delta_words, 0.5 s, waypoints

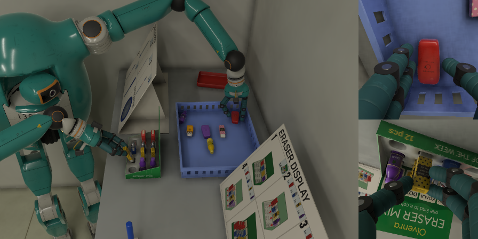R -174 795 771, 79 61 2, -25 29 92, 15, tips 0 -14 145, 12 20 146, -12 17 145. L 241 824 1003, 18 98 -3, -96 18 20, 31, tips 0 37 144, 12 -14 157, -12 -10 156. Base. Camera 862, 1 65 76, 100 -2 0

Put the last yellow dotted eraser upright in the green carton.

R right 19 down 1 away 1 tipnear 1 tipleft 17 close 15t500506497i500500500m500492497 L down 11 tipaway 0 open 1t500500500i500501500m500498500 B500500500
